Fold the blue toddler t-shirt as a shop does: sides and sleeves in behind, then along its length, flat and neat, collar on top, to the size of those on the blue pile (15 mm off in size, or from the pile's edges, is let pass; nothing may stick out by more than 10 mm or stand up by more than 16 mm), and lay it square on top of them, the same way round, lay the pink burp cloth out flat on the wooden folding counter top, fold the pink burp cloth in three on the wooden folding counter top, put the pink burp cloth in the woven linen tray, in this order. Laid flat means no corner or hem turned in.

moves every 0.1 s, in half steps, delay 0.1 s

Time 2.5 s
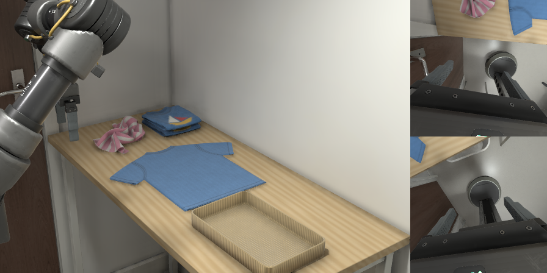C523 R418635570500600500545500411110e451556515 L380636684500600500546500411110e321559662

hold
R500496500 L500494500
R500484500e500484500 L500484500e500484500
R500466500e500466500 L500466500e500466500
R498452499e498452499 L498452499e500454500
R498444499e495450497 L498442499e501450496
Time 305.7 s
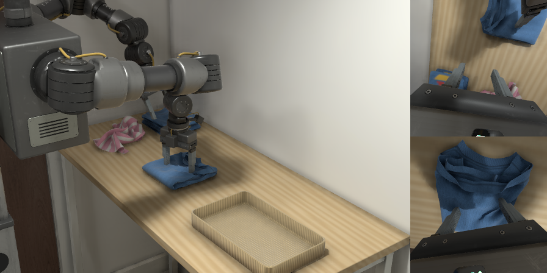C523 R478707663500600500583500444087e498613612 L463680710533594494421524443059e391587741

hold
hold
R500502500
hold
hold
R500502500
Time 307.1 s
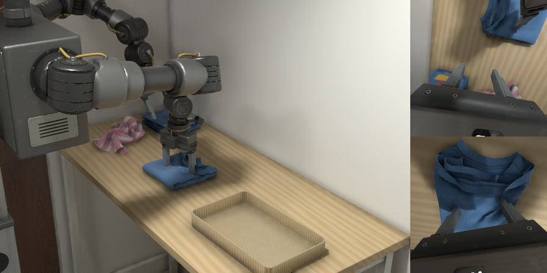C523 R478708663500600500583500444087e498614612 L463680710533594494421524443059e391587741

R500502500500482500500
R501502498500474500500
R501502498500466500500
R500500500500462500500
R498502499500458500500
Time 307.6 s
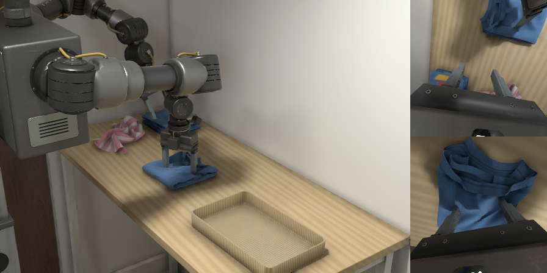C523 R479709663500600500591500460087e497613612 L463680710533594494421524443059e391587741

R498502499500458500500
R500502500500460500500
R498502499500460500500
R495502497500458500500
R492500494500458500500
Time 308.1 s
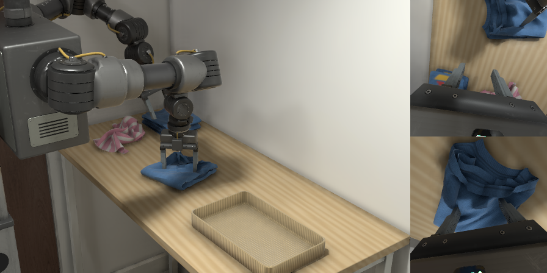C523 R479709663500600500600500495087e497611613 L463680710533594494421524443059e391587741

R490502493500458500500
R487504491500458500500
R485504490500458500500
R484502488500460500500
R482500487500460500500
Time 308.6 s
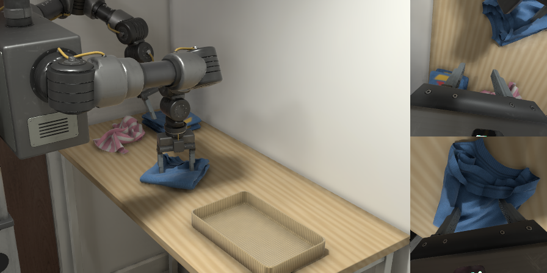C523 R476710662500600500595500532087e497609614 L463680710533594494421524443059e391587741

R479502485500458500500
R477502484500458500500
R476502483500458500500
R475502480500460500500
R475502480500460500500
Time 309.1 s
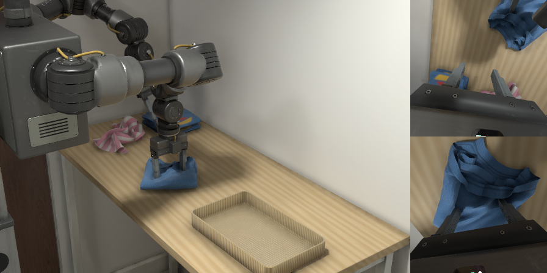C523 R471710658500600500577500564087e497607614 L463680710533594494421524443059e391587741

R477502477500460500500
R479502471500458500500
R481502465500458500500
R485502460500458500500
R487502456500460500500
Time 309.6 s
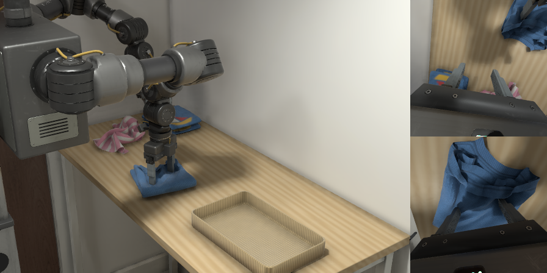C523 R465710651500600500548500588087e497605614 L463680710533594494421524443059e391587741

R489502453500460500500
R493502451500460500500
R495502448498458499500
R497502446498458499500
R498502444500458500500
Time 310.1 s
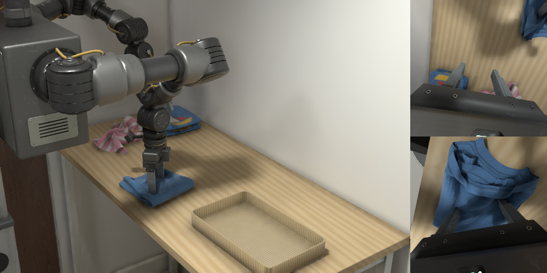C523 R462710640500600500513499599087e501603610 L463680710533594494421524443059e391587741

R499502446499460502500
R501502447499460502500
R501504447500458500500
R501502450500458500500
R503502451500458500500
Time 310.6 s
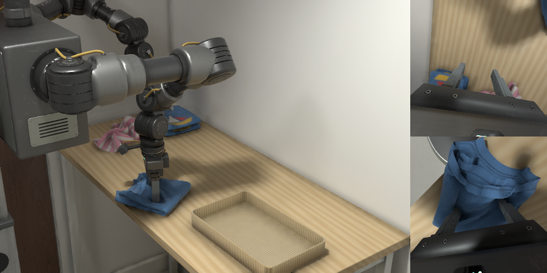C523 R462710626500600500477500597087e505603605 L463680710533594494421524443059e391587741

R504502453500460500500
R503502458500460500500
R504504463498458499500
R505504469498458499500
R504502473500460500500
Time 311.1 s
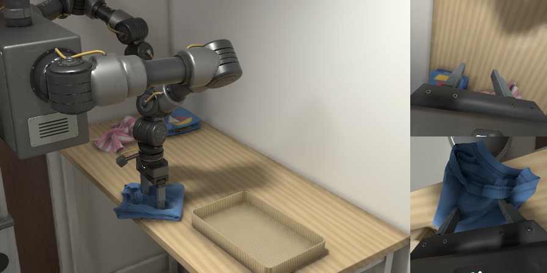C523 R462710615500600500443500582087e508603600 L463680710533594494421524443059e391587741

R505502479500464500500
R503504485500466500500
R503504492500474500500
R501502498500482500500
R500502500500490500500
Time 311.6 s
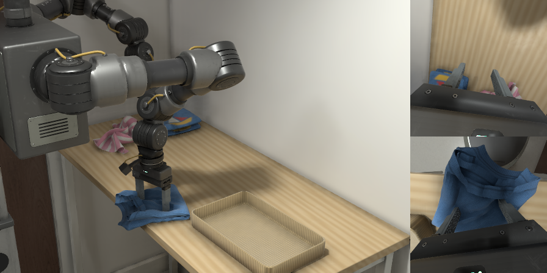C523 R463710611500600500420500560086e510603598 L463680710533594494421524443059e391587741

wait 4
R502502501
hold
hold
R502504501500500500500
R502504501500496500500
R499504502500490500500
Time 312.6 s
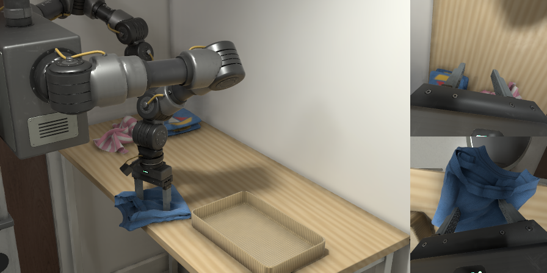C523 R463710611500600500417500556087e510603598 L463680710533594494421524443059e391587741

R498502503500486500500
R497502505500482500500
R497502505500480500500
R497502505502480501500
R497502505502480501500
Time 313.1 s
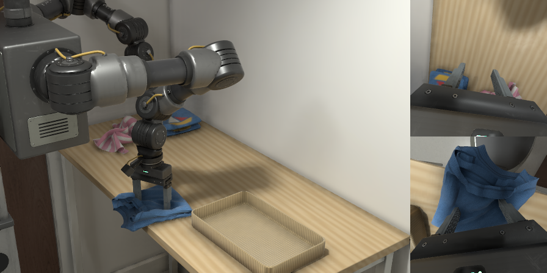C523 R462710611500600500410501545087e509603599 L463680710533594494421524443059e391587741

R497504505500482500500
R497504505500486500500
R498502503500490500500
hold
hold
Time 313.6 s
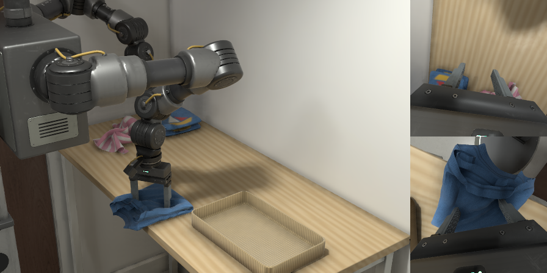C523 R461710612500600500405500531087e509603600 L463680710533594494421524443059e391587741

R500502500
R498504499e506514492
R496504499e505522489
R495500497e508518489
R497490498e502504494
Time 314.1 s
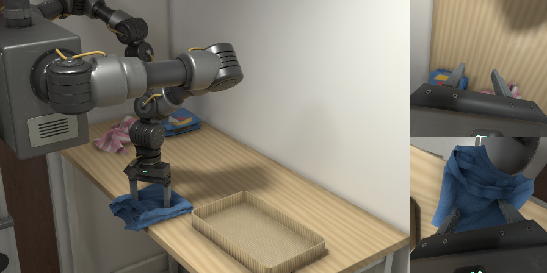C523 R461710612500600500405500530087e509605599 L463680710533594494421524443059e391587741

R498480499500502500500
R500474503500510500500
R505474503500518500500
R508472506500524500500
R511466508500524500500
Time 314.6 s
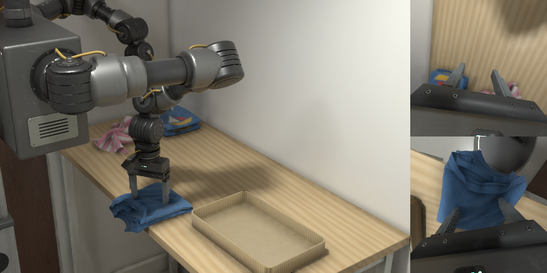C523 R461706612500600500407500536087e510602598 L463680710533594494421524443059e391587741

R511466508500524500500
R513468509502524501500
R514472512504526501500 L501500496500498497500
R518472516507530500500 L503502490500496493500
R522474518507532500500 L502502487499494492500
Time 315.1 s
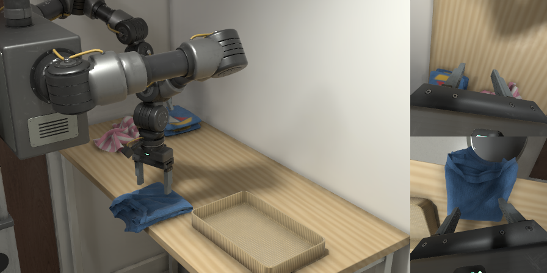C523 R464697614500600501417499556087e511594595 L463680710534594494422525443059e391587741

R527474521507534500500 L503502485499494492503
R530476526507534500500e509472477 L504502483499496492500e499504502
R532476528509532501497e508472479 L504502481500496490500e502502497
R534476529510532500500 L504502481500496490500e503508500
R535478530510534500496 L503502478499494492500
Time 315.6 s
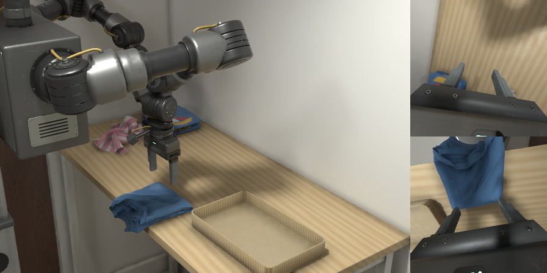C523 R471691620501600508437494577087e514587589 L464681706541591495426530439062e390589742

R534480531507534500500 L505504476499494492500
R536482533507534500500 L503504475499496492500
R535484534508532499500 L503504475499496492500
R533486533510532500497 L504504473499496492503
R530490531510534500500 L504506473500494490500
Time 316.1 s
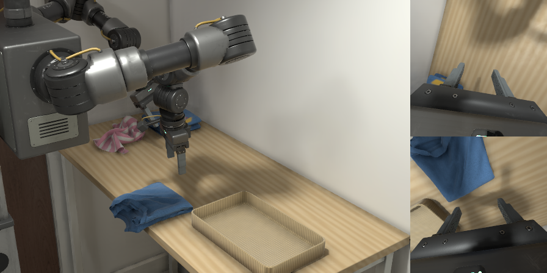C523 R480686628505599515462488592083e515583585 L465682700548587496432535436062e391592742

R528494530508534499500 L505504472500494490500
R525498530509530494500 L505504472499496492500
R524500532510530490500 L505504472499496492500
R525500535510528485500 L504504473499496492500
R523500536510528485496 L504504473499496492500
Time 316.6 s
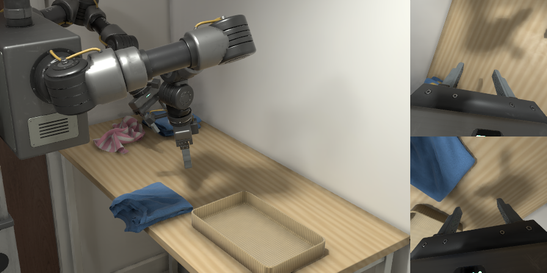C523 R487685636513597521489481598080e515583587 L466683693555583498437540433065e394596741

R522502538510528485500e473496549 L502506472499496492500
R522502538510528485495e473500549 L502504472500494490500
R520500541510528485500e470506552 L503504475500494490500
R518502540510530485500e467508553 L503504475499496492503
R517504539510530485500 L505504476500496493500
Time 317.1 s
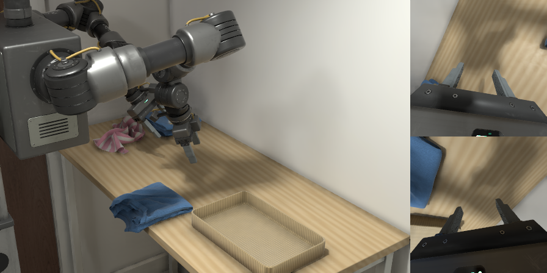C523 R492685646530592524511472595075e509584598 L467684687562579500444544430065e398601739

R518502537510528485500 L503504478499494492500
R517500534510528485497 L505500479500494490500e516514492
R516502533510528485500 L504502481500496490500e510516493
R514502529510528485500 L503502482499496492500e508516496
R513500526510530485500 L502502484499496492500e502524494
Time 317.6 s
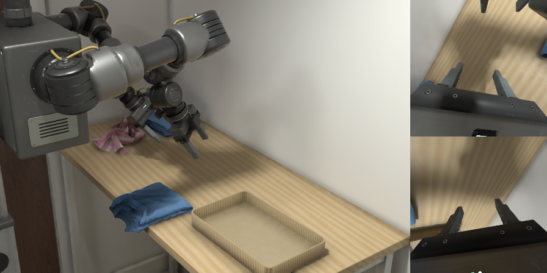C523 R497686655547585522530461587072e499587611 L468685681568574502450548427068e402605737

R511500523510530485500e446506552 L502500487499496492500
R508500516509526484500e441500552 L503502490499496492500
R506498509505516489497e460494533 L502500494
R502498504502506497497e484498513 L500500497501498498500
Re500498500
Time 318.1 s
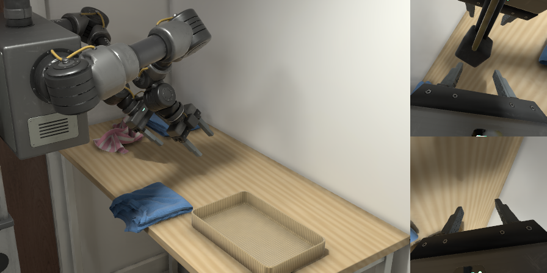C523 R499686661561577516543450575070e487588622 L469686678572569504456550425068e402611736

R502500497500500500500
L501500498
hold
hold
hold
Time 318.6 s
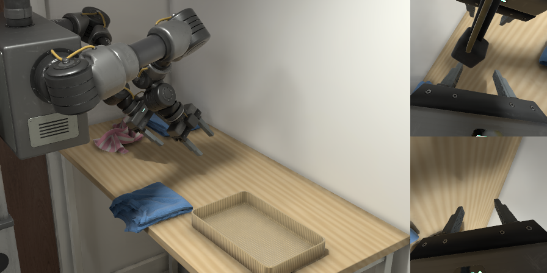C523 R500686661562577516544450575069e487588622 L469685678572569505457550425068e403610736

hold
R500500500
hold
B499500495
B497500482
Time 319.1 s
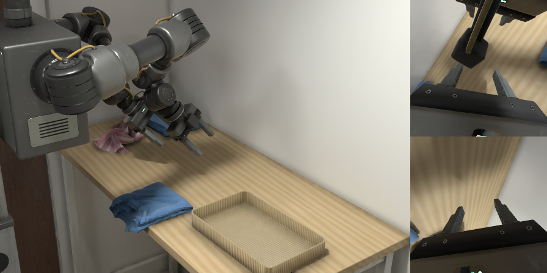C523 R500686661562577516544450575069e487588622 L469685678572569505456550425068e403610736

B493500464
R502500494 L502498494 B490500448
B488501438
R502498494 B488501436
B489501443
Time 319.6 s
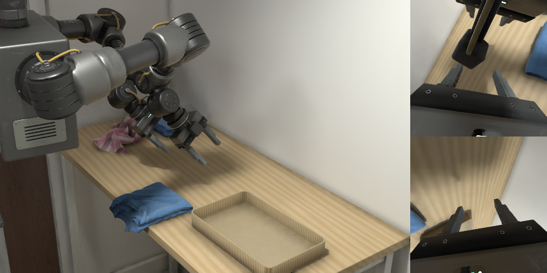C523 R505686641563577507554450568069e487588605 L477685662572569494446550432068e420610729

B492500458
L499502504 B495500474
R498500506 B496500491
L499500504 B488500495
B475500492
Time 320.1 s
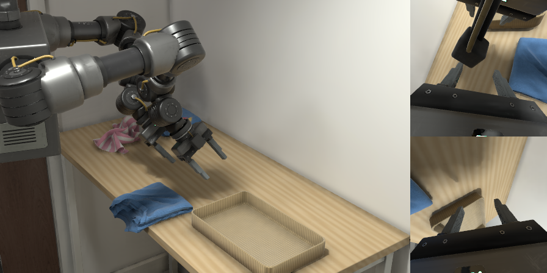C523 R507686621564577498562450560069e485588588 L482685646570569485438550440068e435610720

B462501486
B451501481
B443501478
R497498498 B438501477
B437501476
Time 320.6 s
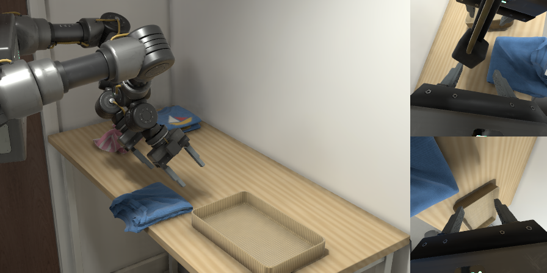C523 R489686607563577495566450556069e464588575 L465685634570569481435550444068e421610710

B441501478
B448501480
B457501483
B470501489
B484500495
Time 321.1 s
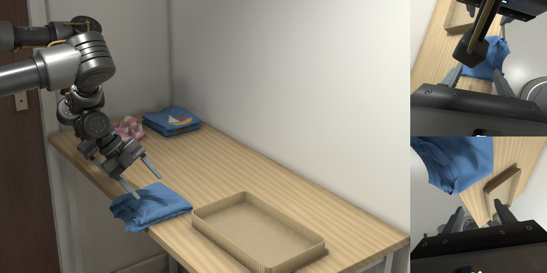C523 R461685589563577490570450551069e435588559 L440685618568569476431551449068e403610697

R507504505
hold
hold
L498500499
hold
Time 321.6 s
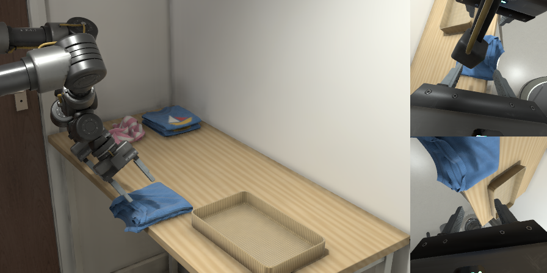C523 R459686588563577489570450551069e431588558 L438686616568569475430550449068e400610696

hold
hold
R502502501500500500507 L503502500500500500507
R498508496503500495500 L498508496503500495500
R493516493507500490506 L496516492507500490512
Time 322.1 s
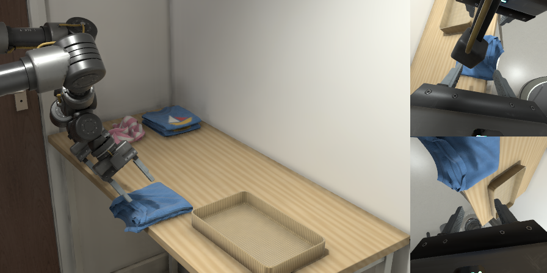C523 R458686588563577489570450550074e431588558 L437686616568569475430550449068e400611696

R490524490508500489500 L493524490508500489500
R490528490508500489503 L492528487506500487503
R491528491507500490500 L494530488505500489500
R490526493507500490500 L494528491507500490500e473568503
R491524491506500492500 L497522490506502492500e485558490
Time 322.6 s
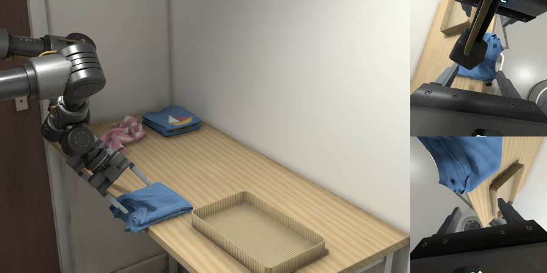C523 R456692586569572494566441547083e431595560 L436692613573564479435559453083e397625696

R493524493506500492500 L497522493506500492500e501548471
R496524495506500492500 L502520494505500489500e514542453
R500526497506500492500 L504524498505500489500e511546449
R501528498505500493500 L506526499504500491500e496548468
R500528500503500495500 L504528501505500493500e483548483
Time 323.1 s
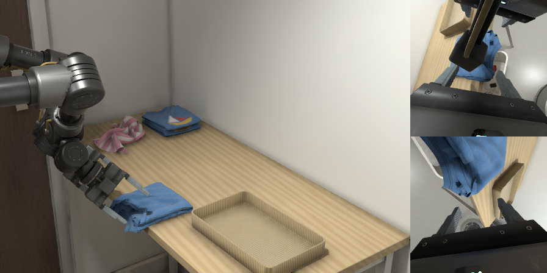C523 R455698584574567498561434543083e429603562 L435698612578560482439566456083e396637689

R499528502501500496500 L504528501503500495500e481542489
R499528502501500496500 L504528501502500494500e483538490
R502526501503500495500 L504526498502500494500e483536490
R504522501e503532490 L506522499e481530496
R508520503e506530482 L508518503e483518507
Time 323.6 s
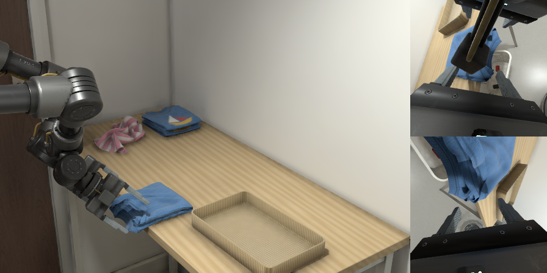C523 R455705585577564499558430542083e427611564 L435705612581557483442570458083e392648685

R514516508500500500497e508526479 L513516506500500500496e484508516
R518514513e509524477 L520514509e484502518
R521512512500500500495e510522473 L522514511500500500494e487498518
R519512511e508518479 L519512511
R517506507e505510486 L513506506
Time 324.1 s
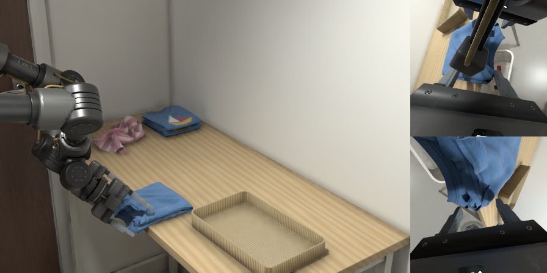C523 R459710587577563499558430542075e429618559 L439710614581556484443571459075e388650689

R507504505e503506492
L502500501
hold
hold
hold
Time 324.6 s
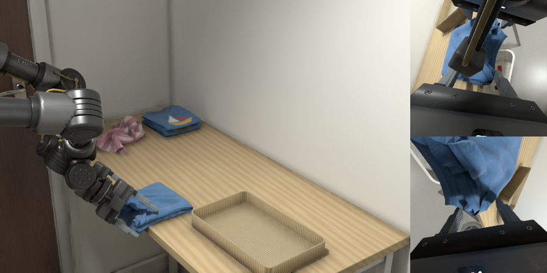C523 R461711588577563500558430541075e430619557 L441711615581556484443571459075e387649690

hold
R500500500500500500505 L498508499500500500510
R500502500500500500510e504508491 L494516498500500500520
L493522495
R501504498500500500512 L495520497
L498516499
R500504500500500500503 L502512501
